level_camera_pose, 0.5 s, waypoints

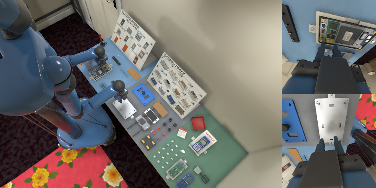R -136 1315 532, 0 100 0, -67 0 -74, 34. L -323 1372 873, -13 98 16, -78 0 -62, 29. Base. Camera 1407, 0 92 40, 100 0 0
R466829383500600500433500426034 L419843468487598516422500438029 B500500500

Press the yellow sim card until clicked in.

L423844464514597482421500438000
